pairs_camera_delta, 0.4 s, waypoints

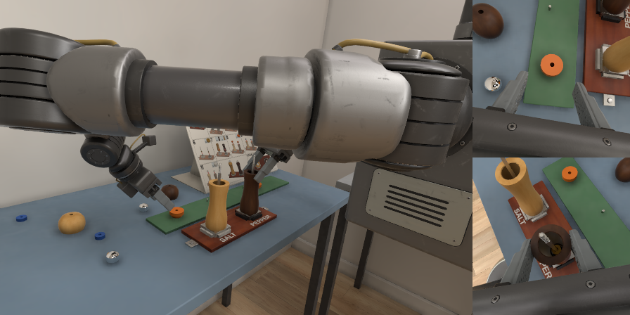R 45 44 787, -62 78 -11, -50 -29 82, 49. L -190 107 733, 40 65 65, 69 26 -68, 63. Camera 392, 9 -96 -28

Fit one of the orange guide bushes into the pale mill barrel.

R: position x=+0 y=+0 z=-1 grip=+14 | L: position x=+28 y=+11 z=+32 grip=-8
